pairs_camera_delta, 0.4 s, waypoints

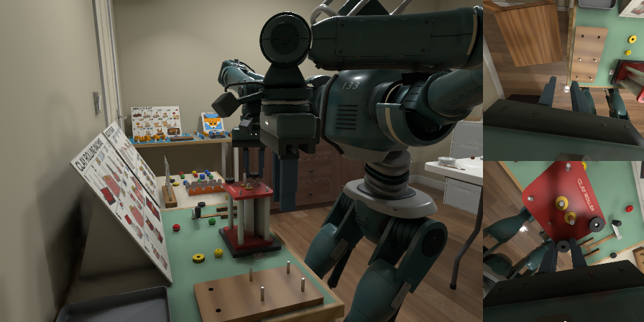R 33 32 802, 1 98 22, -100 0 4, 24. L 60 52 433, 2 98 22, -14 -22 97, 29. Base. Camera 372, -1 -98 -22

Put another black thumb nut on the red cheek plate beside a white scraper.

R: position x=-1 y=+6 z=+1 grip=-24 | L: position x=+0 y=+0 z=+0 | base forward=+0 left=+0 turn_left=+0.0
